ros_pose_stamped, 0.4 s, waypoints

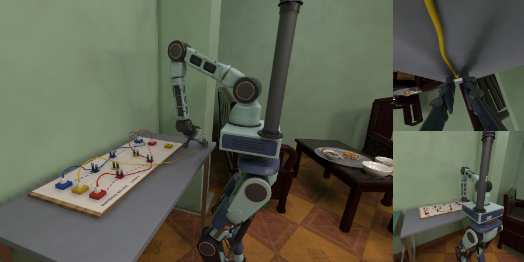R 281 -243 24, -16 -80 -58, 98 -19 -1, 17. Base. Camera -54 883 456, 31 -90 -29, -94 -34 4
pose: {position: {x: 0.2809, y: -0.2428, z: 0.0241}, orientation: {x: 0.685, y: 0.565, z: -0.357, w: 0.290}}
gripper: {position: 0.0170}
base: {forward: 0.0000, left: 0.0000, turn_left: 0.000}

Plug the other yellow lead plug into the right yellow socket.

pose: {position: {x: 0.2871, y: -0.2507, z: 0.1137}, orientation: {x: 0.820, y: 0.456, z: -0.222, w: 0.265}}
gripper: {position: 0.0000}
